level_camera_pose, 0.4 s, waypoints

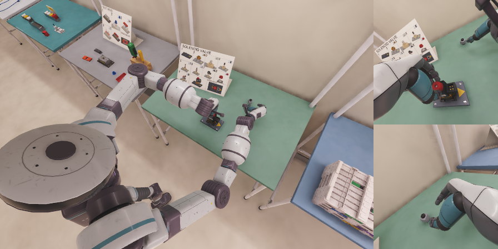R 374 1070 715, -1 58 81, 100 0 1, 28, tips 21 25 153, 22 91 155, 9 54 93. L 79 1024 645, 0 100 0, -32 0 -95, 24, tips 21 -34 153, 34 -78 154, 9 -78 154. Base. Camera 1996, -8 87 48, 100 9 0
R594767429499558581600500501028t500500500i500500500m500500500 L520756411500600500468500405024t500500500i500500500m500500500 B500500500

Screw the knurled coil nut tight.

Ri499500500 L520756411500600500418500442008t501487497i499506499m499508497
